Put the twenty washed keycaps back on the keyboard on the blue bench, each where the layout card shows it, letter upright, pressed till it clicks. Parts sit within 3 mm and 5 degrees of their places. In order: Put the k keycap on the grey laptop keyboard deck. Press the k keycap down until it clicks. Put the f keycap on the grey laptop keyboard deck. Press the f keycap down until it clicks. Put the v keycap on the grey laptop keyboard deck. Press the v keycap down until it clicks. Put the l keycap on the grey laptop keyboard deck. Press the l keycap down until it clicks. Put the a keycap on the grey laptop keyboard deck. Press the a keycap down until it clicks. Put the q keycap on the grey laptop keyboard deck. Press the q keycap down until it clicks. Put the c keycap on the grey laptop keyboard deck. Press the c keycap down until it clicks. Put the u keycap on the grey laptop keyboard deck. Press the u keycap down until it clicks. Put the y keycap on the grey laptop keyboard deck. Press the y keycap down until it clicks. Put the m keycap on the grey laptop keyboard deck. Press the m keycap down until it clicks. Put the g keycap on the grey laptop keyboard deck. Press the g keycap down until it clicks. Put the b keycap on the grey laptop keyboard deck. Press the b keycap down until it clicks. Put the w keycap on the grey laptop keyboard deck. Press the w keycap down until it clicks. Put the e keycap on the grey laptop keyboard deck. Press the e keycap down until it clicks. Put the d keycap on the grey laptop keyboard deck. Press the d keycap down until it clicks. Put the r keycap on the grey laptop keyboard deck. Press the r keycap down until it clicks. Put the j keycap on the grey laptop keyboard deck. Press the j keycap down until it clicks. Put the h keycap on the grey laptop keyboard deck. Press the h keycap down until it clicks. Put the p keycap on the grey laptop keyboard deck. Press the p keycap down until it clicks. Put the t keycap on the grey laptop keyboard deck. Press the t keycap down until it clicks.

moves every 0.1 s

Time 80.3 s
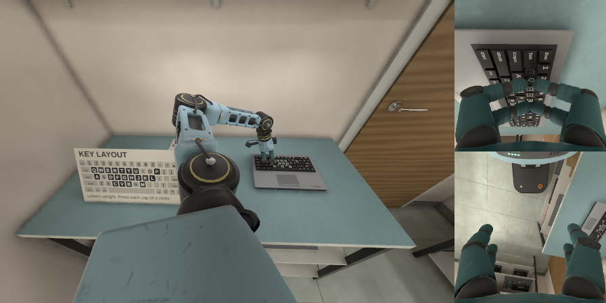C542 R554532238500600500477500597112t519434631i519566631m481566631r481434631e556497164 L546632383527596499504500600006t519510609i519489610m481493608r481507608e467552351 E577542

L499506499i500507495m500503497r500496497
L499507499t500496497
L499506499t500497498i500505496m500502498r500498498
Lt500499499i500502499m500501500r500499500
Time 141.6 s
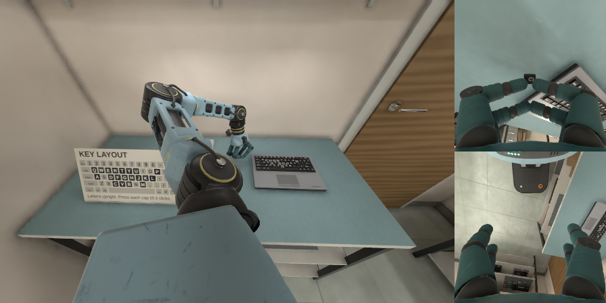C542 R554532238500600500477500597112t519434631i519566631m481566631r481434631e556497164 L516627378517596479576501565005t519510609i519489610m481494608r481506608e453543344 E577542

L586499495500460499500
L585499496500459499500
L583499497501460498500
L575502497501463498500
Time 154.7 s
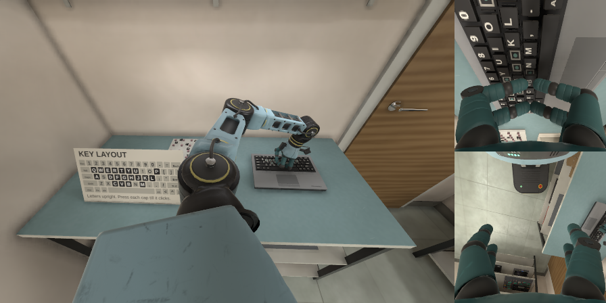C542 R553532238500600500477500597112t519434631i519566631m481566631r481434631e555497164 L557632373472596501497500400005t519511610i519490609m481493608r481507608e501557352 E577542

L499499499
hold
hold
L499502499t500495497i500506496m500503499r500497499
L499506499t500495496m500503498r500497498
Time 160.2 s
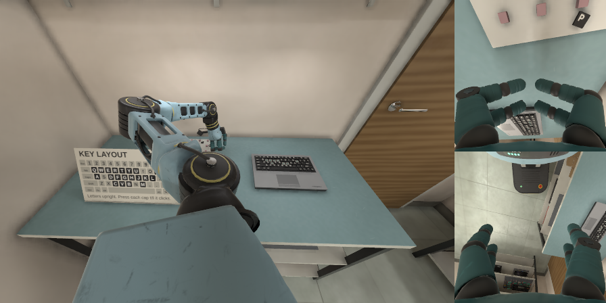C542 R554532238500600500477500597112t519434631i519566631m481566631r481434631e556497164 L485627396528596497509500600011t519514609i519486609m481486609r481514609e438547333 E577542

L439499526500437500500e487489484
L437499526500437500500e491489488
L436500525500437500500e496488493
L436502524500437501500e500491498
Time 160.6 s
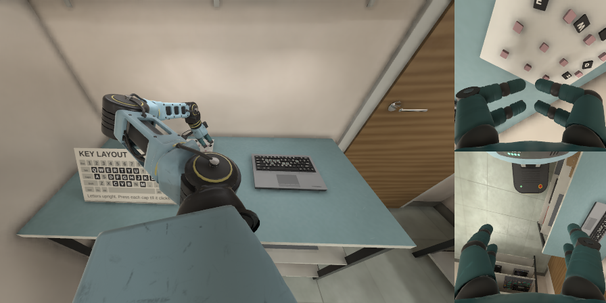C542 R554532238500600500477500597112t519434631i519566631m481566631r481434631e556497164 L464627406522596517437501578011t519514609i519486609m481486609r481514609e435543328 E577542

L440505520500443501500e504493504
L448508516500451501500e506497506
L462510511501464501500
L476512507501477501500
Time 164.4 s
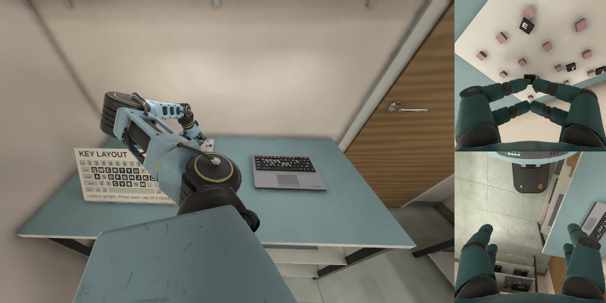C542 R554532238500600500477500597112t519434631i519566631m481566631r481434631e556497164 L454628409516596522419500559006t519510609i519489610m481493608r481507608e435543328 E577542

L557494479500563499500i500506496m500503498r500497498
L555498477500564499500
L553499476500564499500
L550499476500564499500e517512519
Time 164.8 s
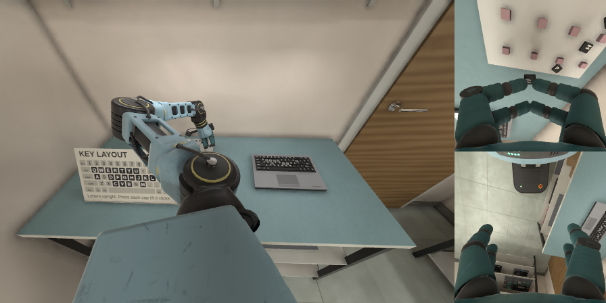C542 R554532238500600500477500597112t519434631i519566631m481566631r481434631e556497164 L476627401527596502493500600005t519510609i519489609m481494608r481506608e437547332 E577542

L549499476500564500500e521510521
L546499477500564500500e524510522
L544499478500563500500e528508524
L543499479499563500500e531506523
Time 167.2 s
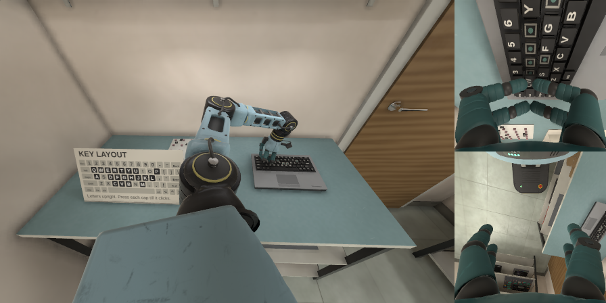C542 R553532238500600500477500597112t519434631i519566631m481566631r481434631e556497164 L540632383472596501496500400006t519510609i519489609m481492608r481507608e488556354 E577542

hold
L499502499t500497498i500506496m500503498r500497498
L499505499t500496497
L499507498i500507495m500504497r500496497
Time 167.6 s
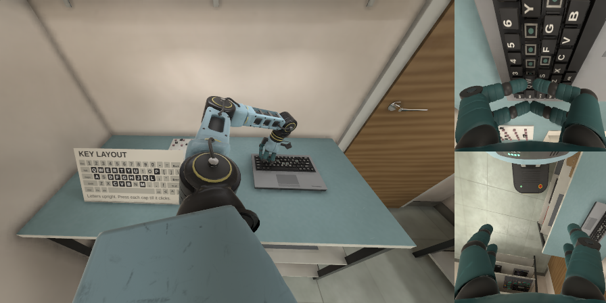C542 R553532238500600500477500597112t519434631i519566631m481566631r481434631e556497164 L539633383472596501497500400005t519510609i519489609m481493608r481506608e488556354 E577542

L499506498t500497498i500505496m500502498r500498498
Lt500499500i500502499m500501500r500499500
Lt500501500i500499500m500498500r500502500
Lt500504500i500497500m500496500r500504500
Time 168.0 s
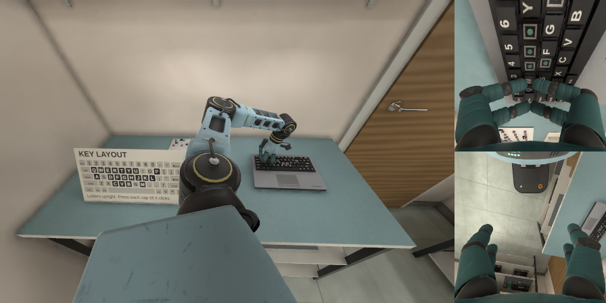C542 R553532238500600500477500597112t519434631i519566631m481566631r481434631e556497164 L539635383472596501497500400006t519510609i519489609m481493608r481507608e488556354 E577542

Lt500505500i500496500m500496500r500504500
Li500497500
hold
Li500498500m500499500r500501500
Lt500502501
L499497499
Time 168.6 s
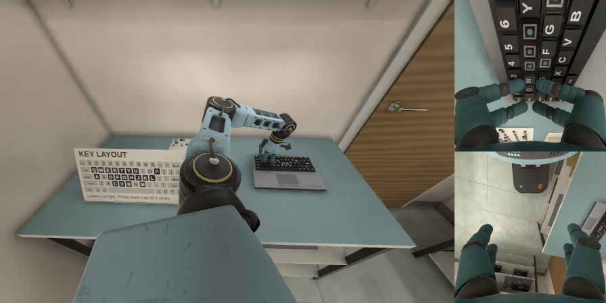C542 R554532238500600500477500597112t519434631i519566631m481566631r481434631e556497164 L539635383472596501497500400013t519514609i519485609m481489608r481511608e488556354 E577542

L499494499t500496501i500504501m500504501r500496501
L498494500t500495500
L497496500i500505500r500496501
Lt500494500i500505500m500504501r500495501
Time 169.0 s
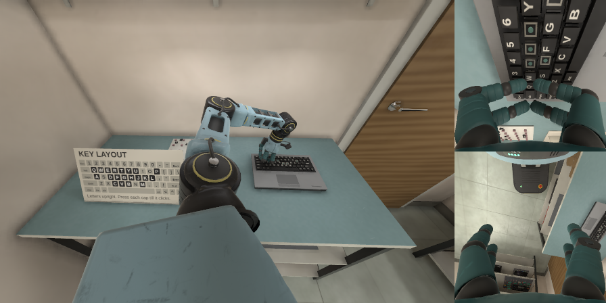C542 R553532238500600500477500597112t519434631i519566631m481566631r481434631e556497164 L539633383472596501497500400006t519511609i519488609m481492609r481508609e487556354 E577542

L498499499t500495500i500505500m500504500
L498500499t500495500i500505500r500497500
L499501499t500499500i500501500m500501499r500498499
L499503499t500497497i500505496m500506495r500493495
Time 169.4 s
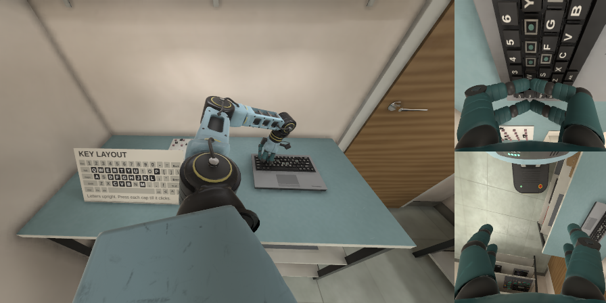C542 R553532238500600500477500597112t519434631i519566631m481566631r481434631e556497164 L539634383472596501497500400000t519506610i519492610m481493610r481506611e487556354 E577542

L499504499t500498498i500503498m500505497r500495497
L499506499
L499508499i500502499m500504498r500497498
Lt500496498i500506496m500508494r500492494
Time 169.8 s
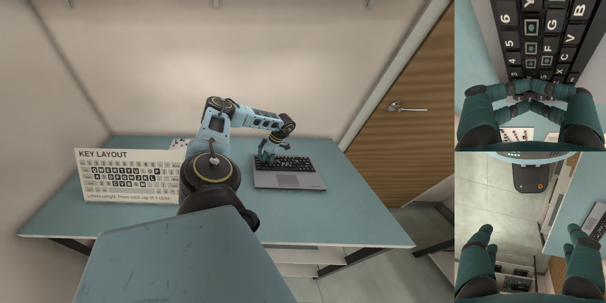C542 R554532238500600500477500597112t519434631i519566631m481566631r481434631e556497165 L539635384473596501497500400000t519505608i519493608m481494610r481505610e488556354 E577542

Lt500494496i500510493m500512490r500488490
L500506499t500493496i500511493m500513489r500487489
hold
Lt500494497
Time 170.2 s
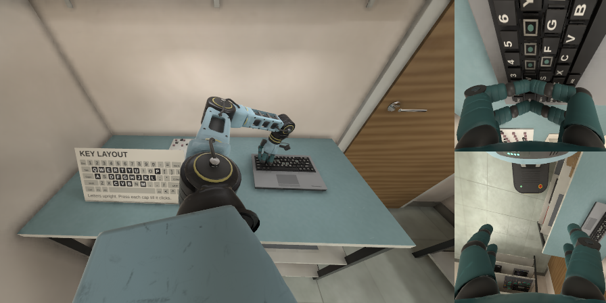C542 R554532239500600500477500597112t519434631i519566631m481566631r481434631e556497165 L539636384473596501497500400000t519504606i519494606m481495609r481505610e488556355 E577542

L500503499m500512490
L500495499
L499486499500499501500i500510495r500488490
L495479499500496501500t500498498i500505496m500507493r500493492
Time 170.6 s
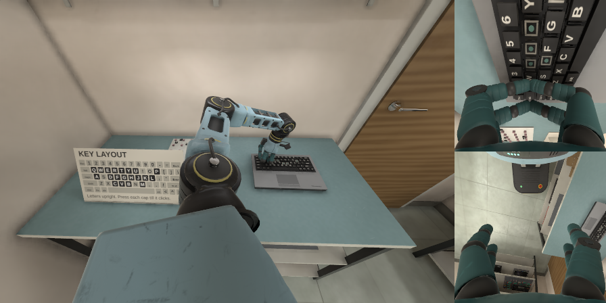C542 R554532238500600499477500597112t519434631i519566631m481566631r481434631e556497164 L539633383473596501497500400000t519504608i519494608m481495609r481505610e487556354 E577542

L488476498500489500500t500505500i500497499m500498497r500503497
L476480496500477500500t500510501i500492501m500491500r500509499
L464485496500463500500i500491502m500491501r500510501
L453492497500450501500t500506501r500507501
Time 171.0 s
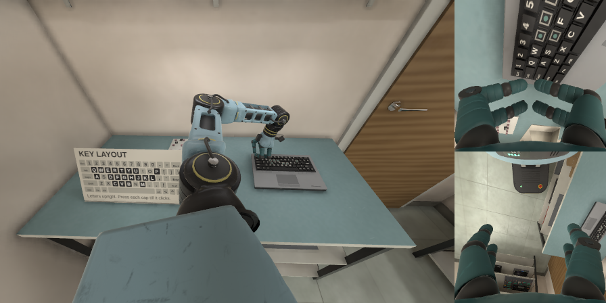C542 R553532238500600500477500597112t519434631i519566631m481566631r481434631e556497165 L532627382474596495521500402008t519513608i519488608m481489609r481511608e479554354 E577542

Re501500501 L446496497499440501500e455495491
L443499498499435500500
L443500497499433500500r500501500
L443500499499433500500
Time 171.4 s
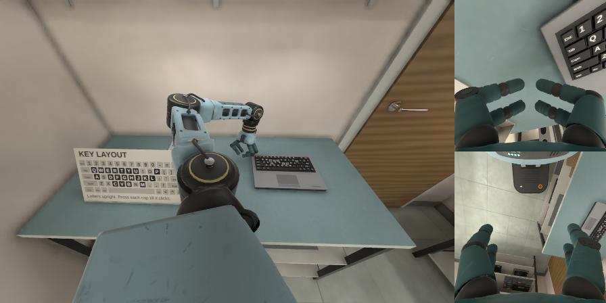C542 R554532238500600500477500597112t519434631i519566631m481566631r481434631e556497164 L511627381487596476588500452014t519515609i519485609m481485609r481515609e463552349 E577542

L444499502499433500500e452497477
L445499505499433500500e454498473
L446499507499433500500e457498470
L445499509499433500500e460497468
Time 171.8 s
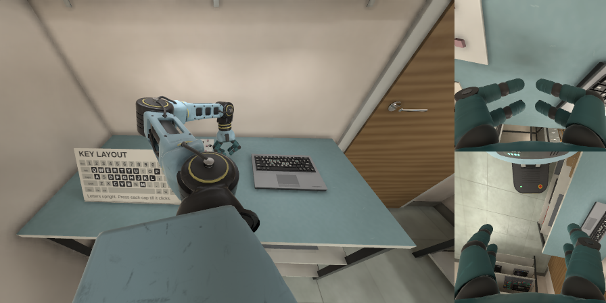C542 R554532238500600500477500597112t519434631i519566631m481566631r481434631e556497164 L492627383509596474595499532014t519515609i519485609m481485609r481515609e446550340 E577542

L444499510500433501500e464498468
L443499512500433501500
L442499514500434500500
L439500516500434500500e477494470
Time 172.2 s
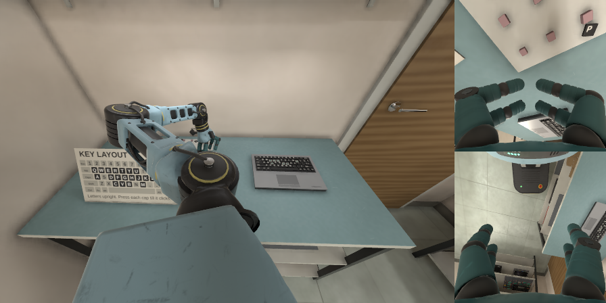C542 R554532238500600500477500597112t519434631i519566631m481566631r481434631e556497164 L473627388525596489541500591014t519515609i519485609m481485609r481515609e434549328 E577542

L439500517500435500500e481496473
L442502515500440500500e485497477
L449504513500448500500e491492484
L463507508500462500500e497490494
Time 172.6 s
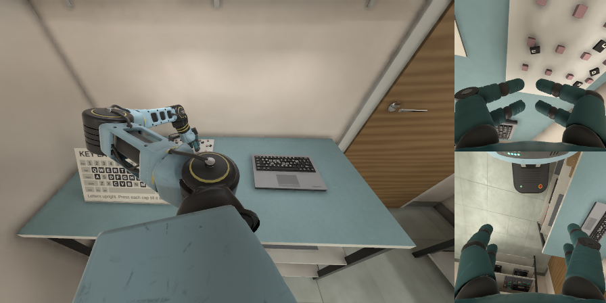C542 R554532238500600500477500597112t519434631i519566631m481566631r481434631e557497165 L455628393527596506479500598014t519515609i519485609m481485609r481515609e428548320 E577542

L476509505500476501500e502489502
L488509502500488501500e503492503
L495509501e504495505
Le503497504
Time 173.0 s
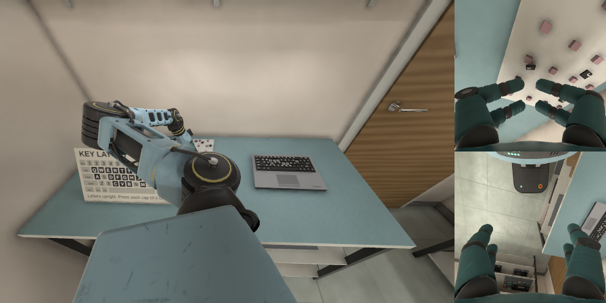C542 R554532238500600500477500597112t519434631i519566631m481566631r481434631e556497164 L449631395525596511458500591014t519515609i519485609m481485609r481515609e429544320 E577542

hold
hold
hold
L500508499
L500515499
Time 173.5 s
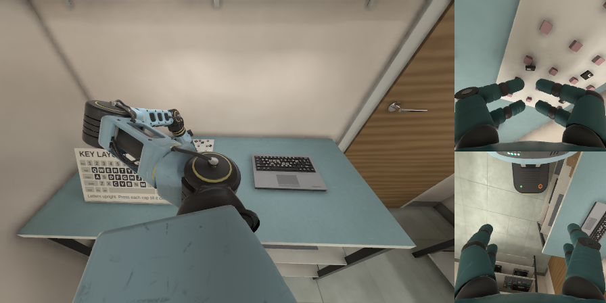C542 R554532238500600500477500597112t519434631i519566631m481566631r481434631e556497164 L449632395525596511458500591014t519515609i519485609m481485609r481515609e429544321 E577542

L500517499
L500513499
L500508499
Lt500495500i500505500m500505500r500495500
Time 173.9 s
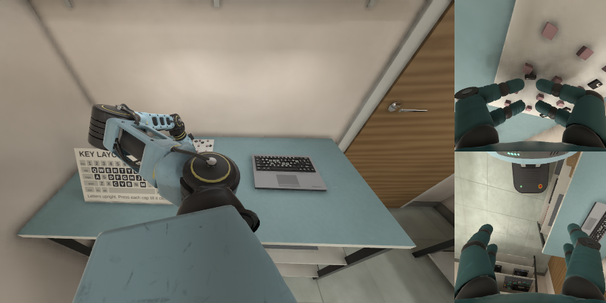C542 R554532238500600500477500597112t519434631i519566631m481566631r481434631e556497164 L449638395525596511458501591014t519515609i519485609m481485609r481515609e430547322 E577542

hold
Lt500495500i500505500m500505500r500495500
Lt500495500i500505500m500505500r500495500
Lt500501500i500500499m500505500r500495500
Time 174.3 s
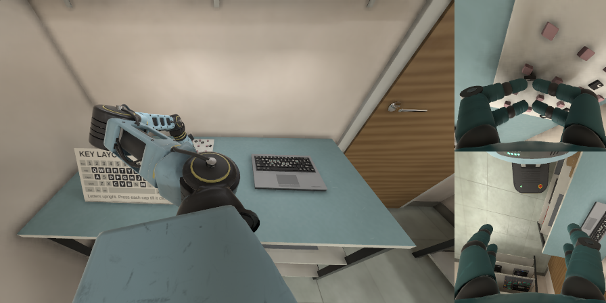C542 R554532238500600500477500597112t519434631i519566631m481566631r481434631e556497164 L449638395525596511458500591006t519510609i519489610m481490609r481510609e430547322 E577542

Lt500501500i500500499m500505500r500495500
Lt500498499i500503498m500501499r500499499
Lt500496498i500505497m500502497r500498497
Li500504498m500501497r500499497
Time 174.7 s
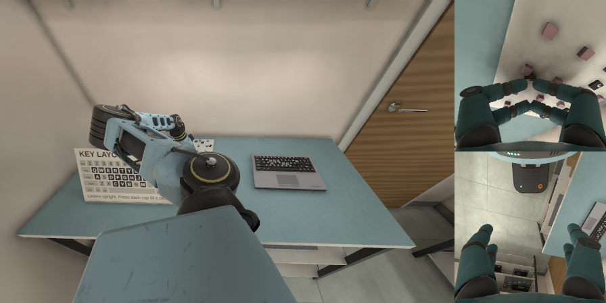C542 R554532238500600500477500597112t519434631i519566631m481566631r481434631e556497164 L449638395525596511458500591006t519510610i519489609m481493609r481507609e430547322 E577542

L501499499m500501499r500499499
L502498500
L504498501
L506498502
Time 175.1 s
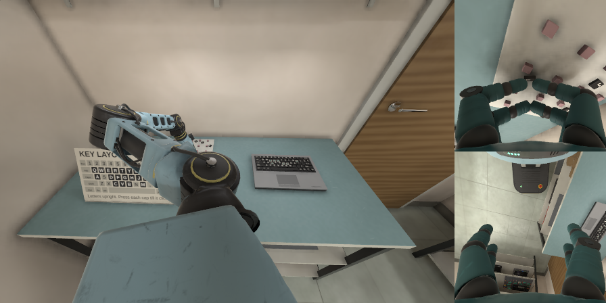C542 R554532238500600500477500597112t519434631i519566631m481566631r481434631e556497164 L449638395525596511458500591006t519510609i519489610m481493608r481507608e430547323 E577542

L507499502
L507500502
L505501501
Lt500498499i500503498
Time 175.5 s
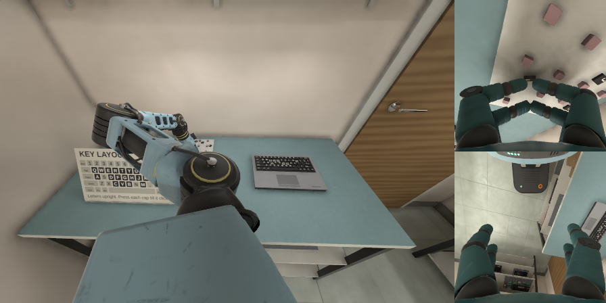C542 R554532238500600500477500597112t519434631i519566631m481566631r481434631e556497164 L452638396525596511458500591006t519510609i519488610m481493608r481507608e431547324 E577542

L501500500t500499500i500501500m500500499r500500499
Lt500501500i500499500m500499500r500501500
Lt500504500i500496500m500496500r500504500
Lt500506500i500494500m500494500r500506500
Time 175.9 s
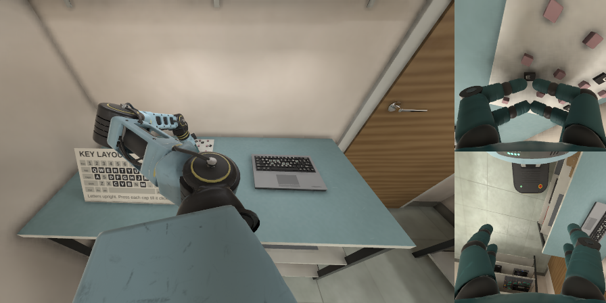C542 R554532238500600500477500597112t519434631i519566631m481566631r481434631e556497164 L452638397525596511458500591006t519510610i519488610m481493608r481508608e431547324 E577542

Lt500504500i500497500m500493501r500506501
hold
Li500501499
Lr500502500
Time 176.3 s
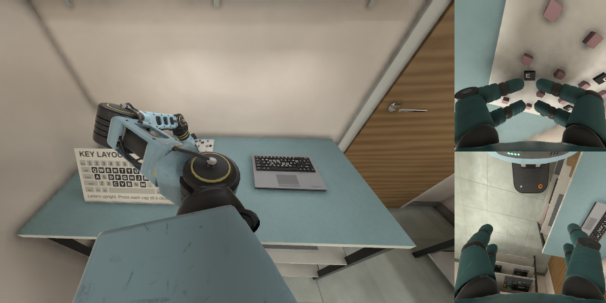C542 R554532238500600500477500597112t519434631i519566631m481566631r481434631e556497164 L452638397525596511458500591015t519515610i519485610m481486609r481514609e431547324 E577542

L500497499m500499500
L500495499r500501500
L500491499
L500488499t500499499m500501499r500499499
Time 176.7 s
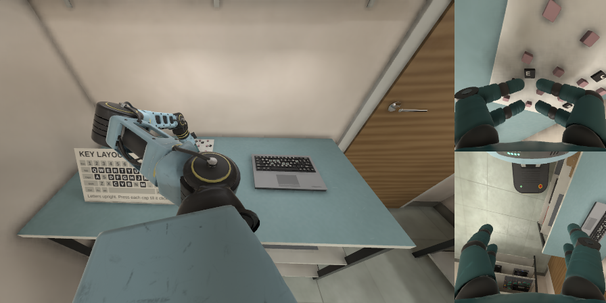C542 R554532238500600500477500597112t519434631i519566631m481566631r481434631e556497164 L452636397525596511458500591014t519515610i519485609m481485609r481515609e431546324 E577542

L500487499i500501500m500501500r500499500
L500488499
L500491499
L500495499
